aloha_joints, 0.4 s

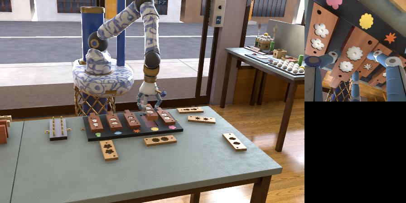R joints -59 45 -43 112 42 44 81, 434 174 79, -5 -5 -100, 0 -100 5, 63, tips 0 -44 147, 32 19 146, -32 19 146. Torso joints 577. Base. Camera 1709 -234 664, -88 30 -37, 30 95 5
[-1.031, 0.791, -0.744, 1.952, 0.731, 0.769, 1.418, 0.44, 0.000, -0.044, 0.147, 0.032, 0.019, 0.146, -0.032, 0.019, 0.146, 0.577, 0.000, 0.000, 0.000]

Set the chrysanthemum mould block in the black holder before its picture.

[-1.032, 0.789, -0.745, 1.953, 0.730, 0.770, 1.418, 0.33, 0.000, -0.030, 0.144, 0.029, 0.011, 0.145, -0.030, 0.011, 0.145, 0.577, -0.006, -0.001, 0.000]
